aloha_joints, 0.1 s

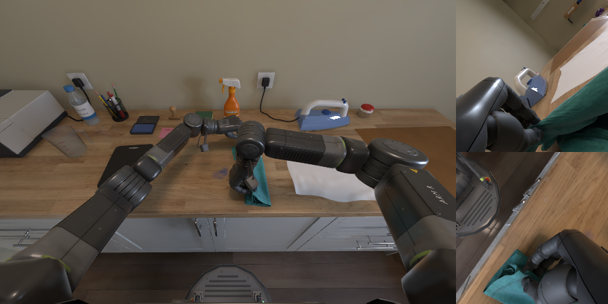R joints 73 26 -84 109 73 -91 -8, 359 -82 975, 1 -58 -82, 4 82 -57, 1, tips 16 42 122, 21 58 125, 4 57 124, -13 53 122, -28 55 109. L joints 56 9 -49 49 112 -50 -86, 604 -66 987, 24 -57 -79, -7 80 -60, 0, tips 14 -37 125, 18 -53 126, 3 -53 126, -13 -47 122, -28 -49 110. Torso joints 390. Base. Head 0 48. Camera 72 -1 1481, 67 0 -74, 0 -100 0
[0.971, 0.152, -0.849, 0.853, 1.963, -0.877, -1.508, 0.00, 0.014, -0.037, 0.125, 0.018, -0.053, 0.126, 0.003, -0.053, 0.126, -0.013, -0.047, 0.122, -0.028, -0.049, 0.110, 1.269, 0.460, -1.460, 1.894, 1.282, -1.594, -0.135, 0.01, 0.016, 0.042, 0.122, 0.021, 0.058, 0.125, 0.004, 0.057, 0.124, -0.013, 0.053, 0.122, -0.028, 0.055, 0.109, 0.390, 0.000, 0.000, 0.000, -0.001, 0.836]

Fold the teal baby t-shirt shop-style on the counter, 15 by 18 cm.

[0.951, 0.168, -0.827, 0.832, 1.976, -0.907, -1.556, 0.00, 0.017, -0.064, 0.115, 0.019, -0.037, 0.120, 0.004, -0.045, 0.122, -0.013, -0.048, 0.122, -0.028, -0.049, 0.110, 1.251, 0.413, -1.476, 1.858, 1.254, -1.580, -0.123, 0.00, 0.017, 0.055, 0.117, 0.021, 0.047, 0.121, 0.005, 0.053, 0.123, -0.013, 0.054, 0.122, -0.027, 0.055, 0.109, 0.390, 0.000, 0.000, 0.000, -0.004, 0.834]
